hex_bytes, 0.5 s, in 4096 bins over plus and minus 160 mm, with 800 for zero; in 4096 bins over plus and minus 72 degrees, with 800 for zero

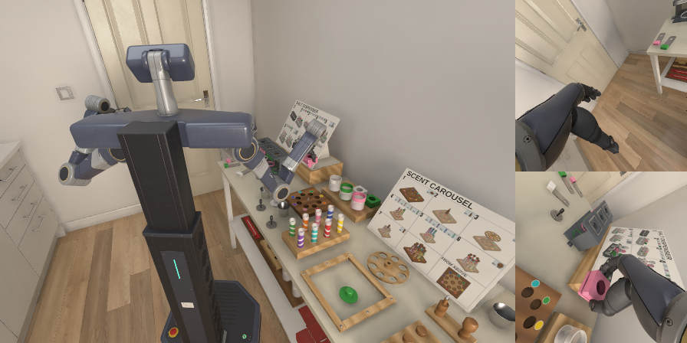R 238 600 1133, 32 94 14, -39 0 92, 51, tips 15 14 124, 24 79 125, 6 79 125, -10 42 56, -22 41 51. L -633 478 1139, 0 100 0, -8 0 -100, 96, tips 15 12 123, 21 -106 124, 4 -106 125, -13 -107 122, -28 -104 102. Base. Camera 803, -2 51 86, 100 4 0

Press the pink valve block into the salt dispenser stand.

AF2CA96CF8017F87F4A108008008008008008008008008008008008008008008007FB801801800800800000800800800800800800800800800800800800800800800800800800
